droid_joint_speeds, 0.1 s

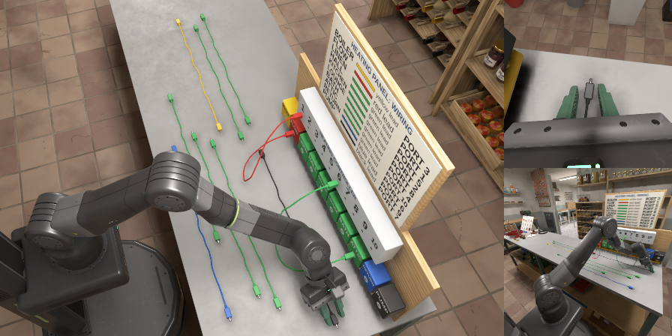R joints 25 61 62 -46 43 84, 663 -450 21, 13 -60 -79, -98 -21 0, 30. Torso joints 409. Base. Camera 377 -622 1178, 18 49 -85, 94 -35 0

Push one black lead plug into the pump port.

[0.00, 0.02, 0.00, -0.02, -0.01, 0.02, 0.73, 0.000, 0.000, 0.000, 0.00]
